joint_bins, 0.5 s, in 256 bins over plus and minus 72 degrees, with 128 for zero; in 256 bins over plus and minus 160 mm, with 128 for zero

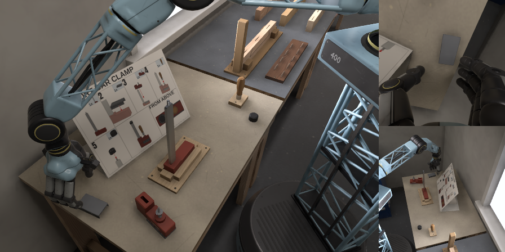R joints 18 79 19 57 -26 48 -50, 901 -139 77, -1 0 -100, 59 81 0, 80, tips 0 -53 176, 30 50 178, 0 50 178, -30 50 178. Torso joints 740. Camera 733 445 837, -22 -67 -71, -95 31 0

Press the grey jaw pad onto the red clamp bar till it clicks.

124 121 124 143 130 119 145 135 128 128 128 128 128 128 128 128 128 128 128 128 128
